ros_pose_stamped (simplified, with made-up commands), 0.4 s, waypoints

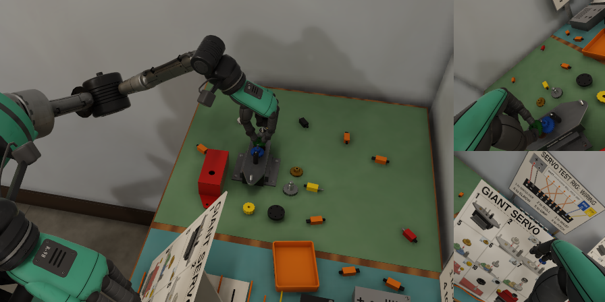R 486 -104 1053, 0 0 -100, 100 0 0, 96, tips 15 -12 123, 21 106 124, 4 106 125, -13 107 122, -28 104 102. L 619 406 885, 4 0 -100, -100 -1 -4, 0, tips 15 -36 125, 16 -58 126, 6 -44 66, -10 -40 58, -21 -40 53. Base. Camera 727 -358 1645, -16 67 -72, 98 22 -1
right_pose: {position: {x: 0.4860, y: -0.1039, z: 1.0529}, orientation: {x: -0.707, y: -0.707, z: 0.000, w: 0.000}}
right_gripper: {position: 0.0960}
right_thumb: {thumb_x: 0.0149, thumb_y: -0.0120, thumb_z: 0.1231}
right_index: {index_x: 0.0211, index_y: 0.1056, index_z: 0.1242}
right_middle: {middle_x: 0.0039, middle_y: 0.1063, middle_z: 0.1253}
right_ring: {ring_x: -0.0125, ring_y: 0.1067, ring_z: 0.1216}
right_little: {little_x: -0.0282, little_y: 0.1043, little_z: 0.1022}
left_pose: {position: {x: 0.6191, y: 0.4062, z: 0.8846}, orientation: {x: -0.711, y: 0.703, z: -0.016, w: 0.014}}
left_gripper: {position: 0.0001}
left_thumb: {thumb_x: 0.0149, thumb_y: -0.0358, thumb_z: 0.1246}
left_index: {index_x: 0.0158, index_y: -0.0577, index_z: 0.1255}
left_middle: {middle_x: 0.0062, middle_y: -0.0443, middle_z: 0.0664}
left_ring: {ring_x: -0.0096, ring_y: -0.0404, ring_z: 0.0581}
left_little: {little_x: -0.0213, little_y: -0.0404, little_z: 0.0529}
base: {forward: 0.0000, left: 0.0000, turn_left: 0.000}

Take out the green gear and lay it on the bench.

right_pose: {position: {x: 0.4861, y: -0.1040, z: 1.0529}, orientation: {x: -0.707, y: -0.707, z: 0.000, w: 0.000}}
left_pose: {position: {x: 0.6006, y: 0.4171, z: 0.9057}, orientation: {x: -0.712, y: 0.702, z: -0.016, w: 0.015}}
left_gripper: {position: 0.0000}
left_thumb: {thumb_x: 0.0159, thumb_y: -0.0455, thumb_z: 0.1215}
left_index: {index_x: 0.0168, index_y: -0.0490, index_z: 0.1226}
left_middle: {middle_x: 0.0062, middle_y: -0.0443, middle_z: 0.0630}
left_ring: {ring_x: -0.0105, ring_y: -0.0421, ring_z: 0.0559}
left_little: {little_x: -0.0213, little_y: -0.0415, little_z: 0.0512}
